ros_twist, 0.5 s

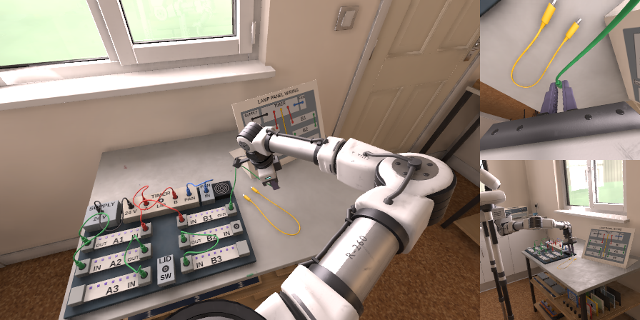R 673 -271 89, -8 -38 -92, 98 -22 0, 11. Base. Camera 249 -23 658, 70 -20 -69, -28 -96 0

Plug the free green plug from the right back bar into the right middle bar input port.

twist: {linear: {x: -0.075, y: 0.138, z: 0.026}, angular: {x: 1.04, y: -0.25, z: -0.04}}
gripper: {position: 0.000}
cmd_vel: {linear: {x: 0.000, y: 0.000}, angular: {z: 0.000}}
